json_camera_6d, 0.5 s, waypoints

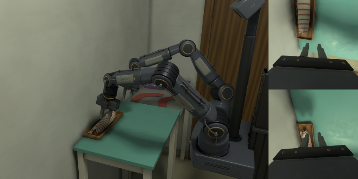R -46 53 1565, -21 88 42, 90 34 -26, 30. L -151 149 1314, -21 88 42, 91 34 -26, 30. Base. Camera 744, 1 -93 -36
{"right": {"position": [-0.046, 0.053, 1.565], "rotation": [0.371, -0.325, 0.870, 0.904, 0.342, -0.258], "gripper": 0.030}, "left": {"position": [-0.151, 0.149, 1.314], "rotation": [0.370, -0.329, 0.869, 0.906, 0.335, -0.259], "gripper": 0.030}, "base": [0.000, 0.000, 0.000]}

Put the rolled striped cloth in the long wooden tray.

{"right": {"position": [-0.045, 0.052, 1.567], "rotation": [0.371, -0.327, 0.869, 0.905, 0.336, -0.260], "gripper": 0.030}, "left": {"position": [-0.152, 0.149, 1.314], "rotation": [0.371, -0.329, 0.869, 0.906, 0.334, -0.261], "gripper": 0.030}, "base": [0.000, 0.000, 0.000]}
